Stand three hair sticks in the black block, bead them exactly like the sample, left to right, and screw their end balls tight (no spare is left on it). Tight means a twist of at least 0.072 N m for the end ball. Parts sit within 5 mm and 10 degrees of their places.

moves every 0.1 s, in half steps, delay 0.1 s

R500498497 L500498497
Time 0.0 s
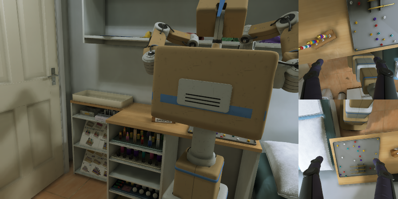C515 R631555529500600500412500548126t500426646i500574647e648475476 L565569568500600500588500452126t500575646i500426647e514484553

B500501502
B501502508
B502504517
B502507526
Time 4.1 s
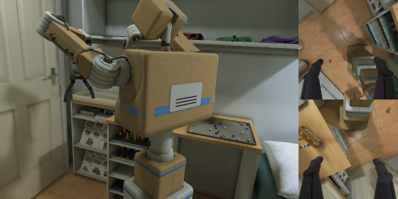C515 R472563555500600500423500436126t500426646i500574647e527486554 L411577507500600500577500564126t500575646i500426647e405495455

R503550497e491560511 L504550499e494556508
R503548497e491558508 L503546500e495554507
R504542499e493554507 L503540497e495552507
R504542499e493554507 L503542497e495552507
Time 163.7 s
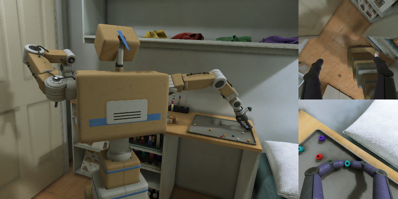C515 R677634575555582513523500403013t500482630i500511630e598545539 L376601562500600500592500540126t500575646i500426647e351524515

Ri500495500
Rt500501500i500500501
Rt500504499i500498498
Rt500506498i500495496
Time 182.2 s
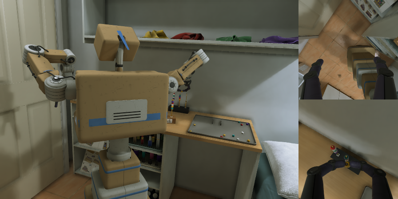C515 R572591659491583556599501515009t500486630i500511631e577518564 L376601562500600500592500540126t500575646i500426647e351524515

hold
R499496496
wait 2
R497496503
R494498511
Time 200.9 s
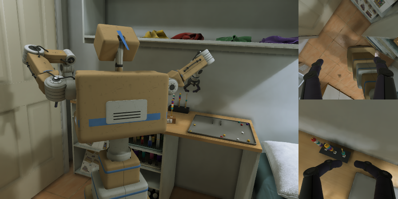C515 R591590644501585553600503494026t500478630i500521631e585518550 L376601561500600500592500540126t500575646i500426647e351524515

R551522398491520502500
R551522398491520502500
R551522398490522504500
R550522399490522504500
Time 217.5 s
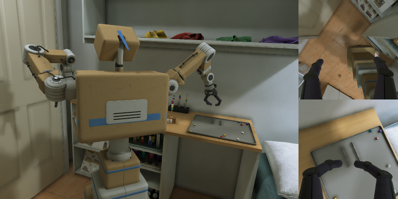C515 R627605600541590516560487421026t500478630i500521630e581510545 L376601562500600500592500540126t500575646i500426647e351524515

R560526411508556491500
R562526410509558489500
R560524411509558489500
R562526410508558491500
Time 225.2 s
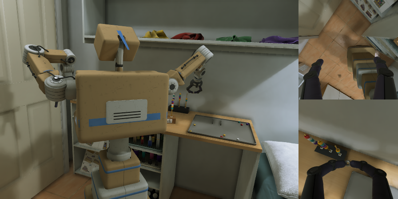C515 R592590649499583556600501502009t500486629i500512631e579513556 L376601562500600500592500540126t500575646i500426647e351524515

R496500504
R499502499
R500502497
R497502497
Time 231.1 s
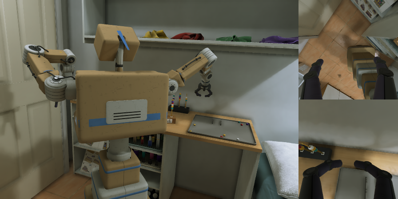C515 R616597636515583554596501471026t500478630i500521631e585517548 L376601561500600500592500540126t500575646i500426647e351524515

R582528438499528499500
R582528438499528499500
R580528437500528497500
R582526438500526497500
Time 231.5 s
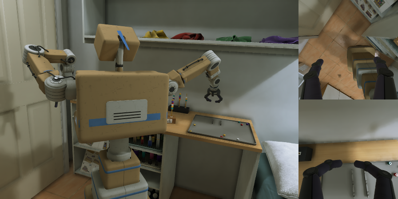C515 R633603624527583550588500452026t500478630i500521631e589520544 L376601562500600500592500540126t500575646i500426647e351524515

R582528438500526500500
R582528438500528500500
R579528438500528500500
R580528437499528499500
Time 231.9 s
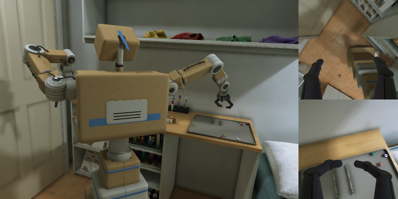C515 R651610611535583544577501436026t500478630i500521631e592526542 L376601562500600500592500540126t500575646i500426647e351524515

R583528437500528497500
R583530437500528497500
R579534441499524499500
R567538449499522499500
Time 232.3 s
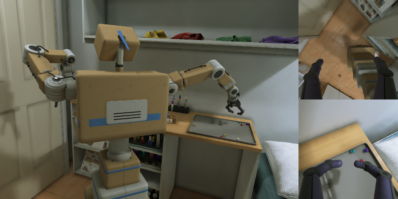C515 R669617598543583536564500423026t500478630i500521631e595535543 L376601561500600500592500540126t500575646i500426647e351524515

R547542463501518499500
R527540476501512499500
R509528489
R500514497
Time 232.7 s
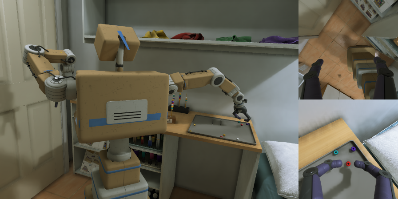C515 R676626593546583532557501418026t500478630i500521631e597544545 L376601562500600500592500540126t500575646i500426647e351524515

R499504499
hold
hold
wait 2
R497504497
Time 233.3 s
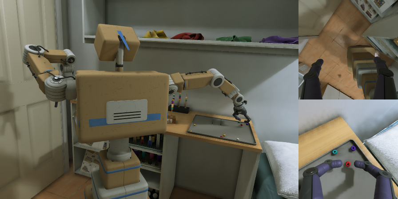C515 R676627593546583532557500418026t500478630i500521631e597544545 L376601562500600500592500540126t500575646i500426647e351524515

R497510497
R497518497
R497520497
R499520499
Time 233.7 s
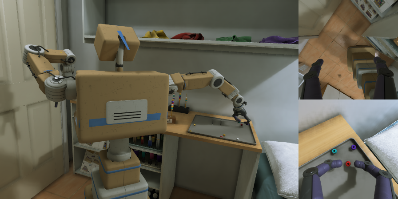C515 R675630593546583532557500418026t500478630i500521631e597547546 L376601562500600500592500540126t500575646i500426647e351524515

R499516499
R500510497
hold
R497498497
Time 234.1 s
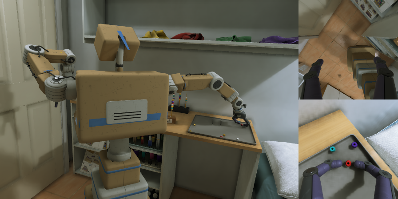C515 R676634593546583532557500418026t500478630i500521631e597549547 L376601562500600500592500540126t500575646i500426647e351524515

hold
Rt500506500i500495500
hold
Ri500495500
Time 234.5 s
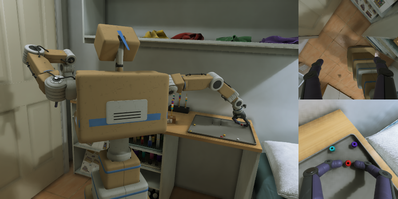C515 R675634593546583532557500418021t500481630i500519631e597549547 L376601561500600500592500540126t500575646i500426647e351524515

Rt500503500i500495499
Ri500495500
Rt500502500i500495500
Rt500498500i500499500
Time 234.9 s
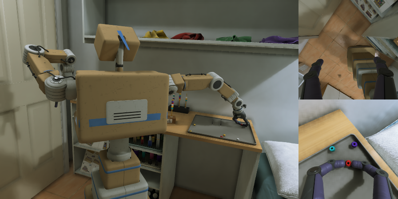C515 R675634593546583532557500418012t500485630i500514631e597549547 L376601562500600500592500540126t500575646i500426647e351524515

Rt500500499i500497498
R499498499t500503498i500495496
Rt500505497i500493496
Ri500494497
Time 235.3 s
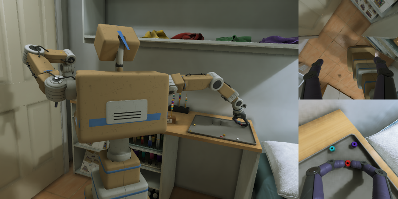C515 R675634593546583532557500418011t500485629i500512629e597549547 L376601562500600500592500540126t500575646i500426647e351524515

Rt500505498
Ri500494498
hold
Ri500493497
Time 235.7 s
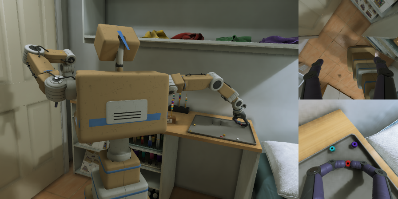C515 R675634593546583532557500418009t500486629i500512630e597549547 L376601562500600500592500540126t500575646i500426647e351524515

R499494499
R499492499
R499488499
R497482497
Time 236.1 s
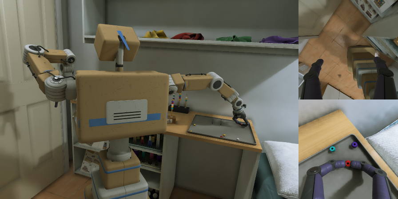C515 R675633593546583532557500418009t500486629i500512630e597549547 L376601562500600500592500540126t500575646i500426647e351524515

R497476497
R497468497
R485460508500494500500
R462450523500484500500e498456483
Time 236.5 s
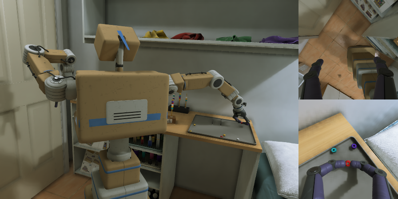C515 R675629593546583532557500418009t500486629i500512630e597544545 L376601562500600500592500540126t500575646i500426647e351524515

R438448539500476500500e495448480
R425450548500470500500
R419456553500466500500
R417460558501466501500
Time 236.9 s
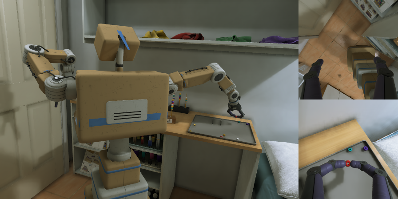C515 R662619602541582540571499429009t500486629i500512630e595532541 L376601561500600500592500540126t500575646i500426647e351524515

R416460556501466501500
R417460555500466503500
R416460556500466503500
R416460556501466501500
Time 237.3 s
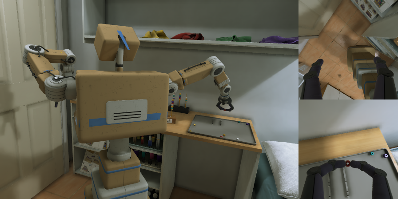C515 R644611615529583548586500449009t500486629i500512630e592525542 L376601561500600500592500540126t500575646i500426647e351524515

R417460555500466500500
R417458555500466500500
R416458556501466501500e488488516
R416458556501466501500e489492518
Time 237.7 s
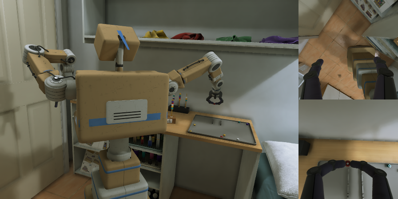C515 R627603627517583554596499471009t500486629i500512630e588520544 L376601562500600500592500540126t500575646i500426647e351524515

R417460555501466501500
R416458556501466501500
R416460556501468501500
R416462556500468500500
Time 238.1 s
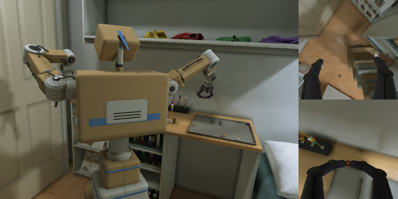C515 R609595640503582556600500495009t500486629i500512630e585517550 L376601562500600500592500540126t500575646i500426647e351524515

R419468553500468500500
R420474552501468501500
R432482541501472501500
R455490527501480501500
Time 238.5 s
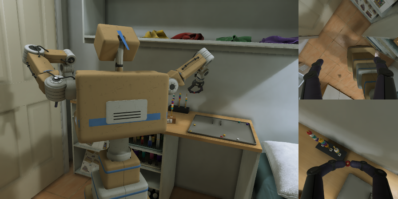C515 R591590651490583555598500517009t500486629i500512630e580516558 L376601562500600500592500540126t500575646i500426647e351524515

R475494514501488501500
R488500505
R494502500
R497504497
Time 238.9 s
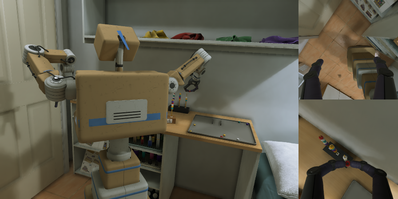C515 R587590655486582555597500525009t500486629i500512630e579517561 L376601562500600500592500540126t500575646i500426647e351524515

R499502496
R499500496
hold
hold
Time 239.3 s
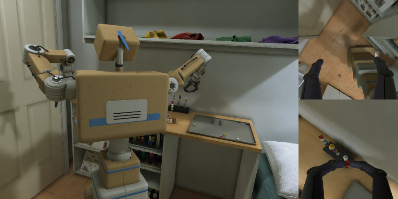C515 R586591655486582555597500525009t500486629i500512630e579518561 L376601562500600500592500540126t500575646i500426647e351524515

R496496504
R491498511
R486500515
R484502515
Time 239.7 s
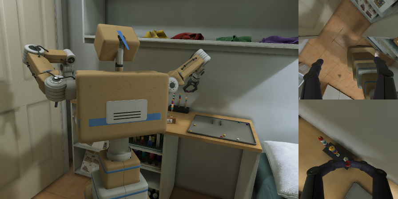C515 R585592657486582555597500525009t500486629i500512630e578518563 L376601562500600500592500540126t500575646i500426647e351524515

R488502511
R493502507
R496502501
R499504499
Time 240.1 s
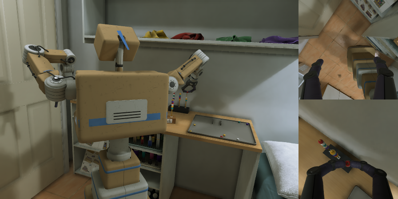C515 R583593659486582555597500524009t500486629i500512630e577519565 L376601562500600500592500540126t500575646i500426647e351524515

R499506496
R497510497
R497514497
R499516496
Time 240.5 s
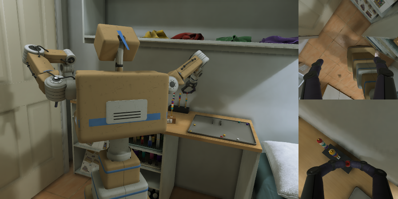C515 R583596659486582555597500525009t500486629i500512630e577521566 L376601562500600500592500540126t500575646i500426647e351524515

R500518497
R500520497
R500516497
R499510496
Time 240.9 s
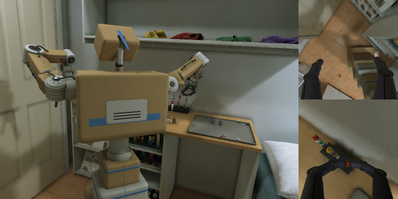C515 R583600659486582555597500525009t500486629i500512630e578523567 L376601562500600500592500540126t500575646i500426647e351524515

R497502497t500504499i500492496
hold
hold
hold
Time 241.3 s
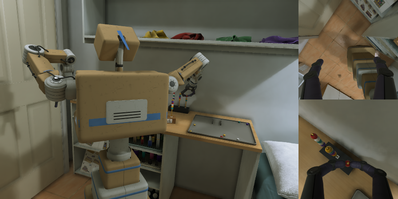C515 R583601660486582555597500525009t500486630i500511630e578523567 L376601562500600500592500540126t500575646i500426647e351524515

Rt500504498i500493496
Rt500502499i500496498
Rt500499500i500501500
Rt500497500i500502500
Rt500495500i500504500
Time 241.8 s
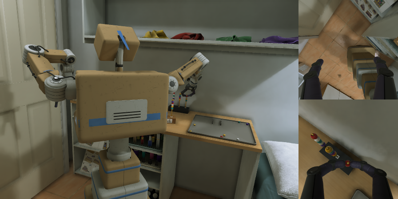C515 R583601660486582555597500525011t500485630i500512630e578523567 L376601562500600500592500540126t500575646i500426647e351524515

Rt500492501i500509500
Rt500495500i500508500
Rt500498500i500505500
hold
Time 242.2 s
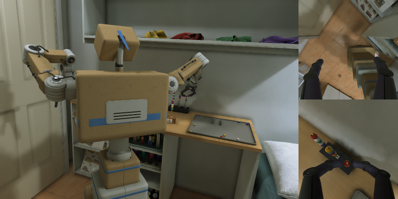C515 R583601660486582555597500525026t500478630i500520630e578523567 L376601562500600500592500540126t500575646i500426647e351524515

hold
hold
R499490496
R499478496
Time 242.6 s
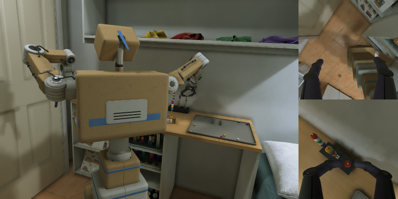C515 R583601660486582555597500525026t500478630i500521630e578523567 L376601562500600500592500540126t500575646i500426647e351524515

R499460496
R500442497
R499442496
R499454496
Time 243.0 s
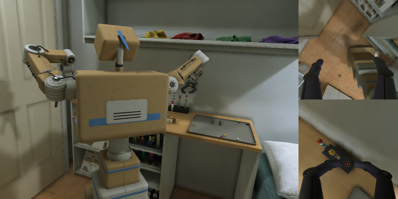C515 R583591659486582555597500525026t500478630i500521630e577519565 L376601562500600500592500540126t500575646i500426647e351524515

R500474497
R499488499
hold
hold
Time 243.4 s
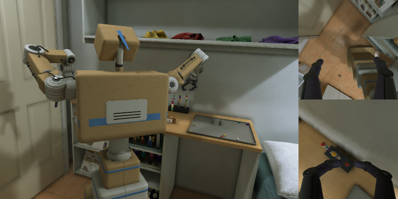C515 R583589660486582555597500525026t500478630i500521630e576517565 L376601562500600500592500540126t500575646i500426647e351524515

hold
B499498500
B494494500
R502496496 B488488500
B482482500
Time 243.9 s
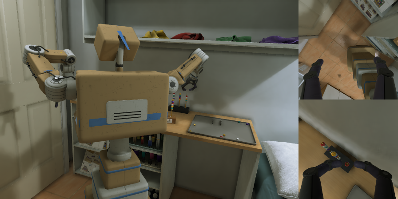C515 R585589659486583555597500525026t500478630i500521630e579517563 L378601561500600500592500540126t500575646i500426647e355524514

B477476500
B472471500
B467465500
B463461500
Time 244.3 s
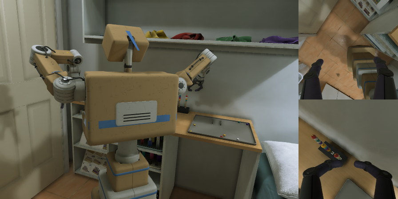C515 R599588654486582555597500525026t500478630i500521630e595517558 L392601556500600500592500540126t500575646i500426647e370524508

B460459500
B458457500
B457455499
B457455499
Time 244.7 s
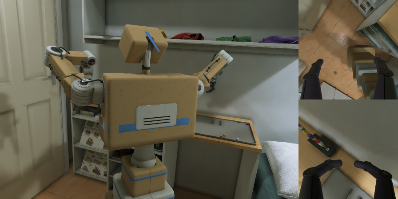C515 R622588645486582555597500525026t500478630i500521630e618517549 L415601547500600500592500540126t500575646i500426647e393524500

B457456500
B459458500
B462460500
B466465500
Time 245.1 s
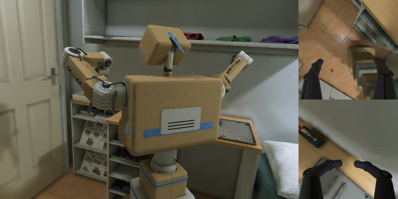C515 R646588636486582555597500524026t500478630i500521630e641517540 L439601538500600500592500540126t500575646i500426647e416524491

B470469500
B474473500
B479478500
B486485500
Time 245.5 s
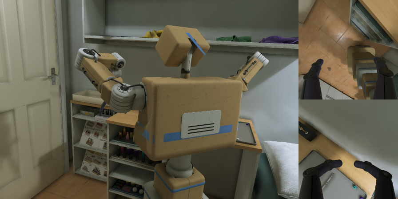C515 R662588630486582555597500525026t500478630i500521630e656517535 L455601532500600500592500540126t500575646i500426647e431524485

B492492500
hold
hold
hold
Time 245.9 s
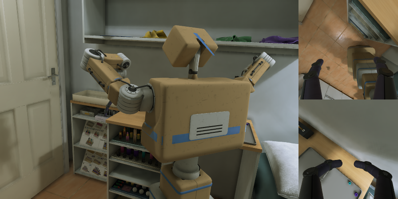C515 R666588629486582555597500525026t500478630i500521630e658517534 L458601531500600500592500540126t500575646i500426647e434524484

hold
R508506488499494499500t500502500
R511516477497486497500t500505499i500497499
R521532460493474495500t500502500i500500501
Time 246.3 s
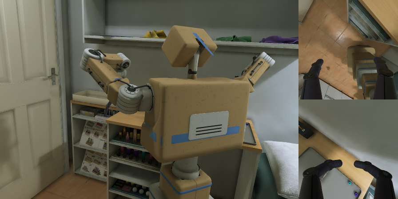C515 R667590628485583554596500527025t500479630i500521630e659518533 L459601531500600500592500540126t500575646i500426647e434524484

R533548447489464494500t500502499i500497499e508520503
R540558437488458492500t500503499i500495498e506524513
R544562432488454489500t500504498i500494497e506530519
R544564429488454489500t500498501i500501501e509540522
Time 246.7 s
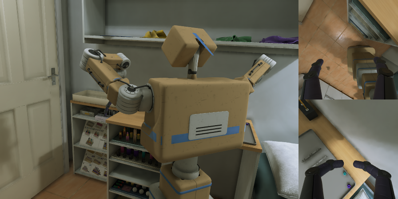C515 R674601617477587543586498551017t500483629i500517629e661522535 L459601531500600500592500540126t500575646i500426647e434524484

R544566429486454491500e511554522
R542568433488456492500e514566522
R537568440489460494500e514574519
R527562452492470494500e512570516
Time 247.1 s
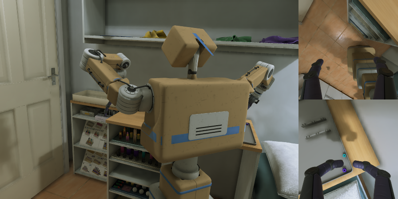C515 R683616603472592526565499576021t500481630i500518630e664535539 L459601531500600500592500540126t500575646i500426647e434524484

R515552468495480497500e508562512
R505536485497488497500e505546509 L497498497
R502522493e502530506
R497508497
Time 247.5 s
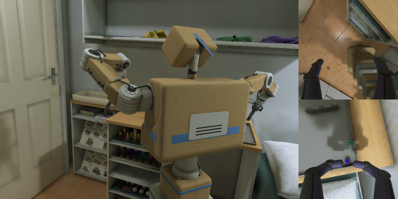C515 R686626597471594518553500585022t500481630i500519630e666544540 L458601531500600500592500540126t500575646i500426647e434524484

hold
hold
R497496497
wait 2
R498502491
